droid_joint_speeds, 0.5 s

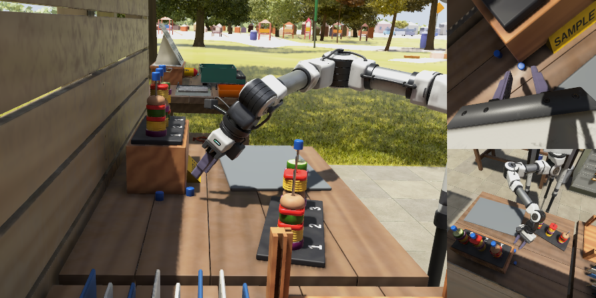R joints 65 97 -96 101 -119 78 85, 830 -221 69, 42 -40 -82, -69 -72 0, 40. Torso joints 570. Base. Camera 1153 775 403, -34 -90 -26, -94 34 3

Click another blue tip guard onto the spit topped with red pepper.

[-0.06, -0.06, -0.07, -0.15, -0.07, -0.07, -0.03, 0.64, 0.000, 0.000, 0.000, 0.000]
